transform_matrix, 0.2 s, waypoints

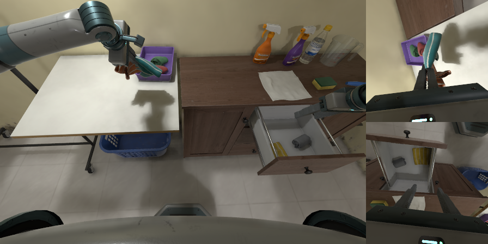R 496 -486 939, 36 7 -93, -1 100 7, 70. L 703 196 1040, 58 -5 -81, -81 6 -58, 5. Base. Head 0 56. Camera 126 -1 1445, 56 0 -83, 0 -100 0
right matrix: -0.931 -0.012 0.364 0.496 0.015 0.997 0.071 -0.486 -0.364 0.071 -0.929 0.939; gripper: 0.070
left matrix: -0.073 -0.810 0.582 0.703 -0.997 0.057 -0.047 0.196 0.005 -0.584 -0.812 1.040; gripper: 0.005
base: 0.000 0.000 0.000
head: 0.000 0.977

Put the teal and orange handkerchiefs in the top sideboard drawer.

left matrix: -0.073 -0.809 0.583 0.703 -0.997 0.056 -0.047 0.196 0.005 -0.585 -0.811 1.040; gripper: 0.000
base: 0.001 -0.009 0.000
head: 0.003 0.975
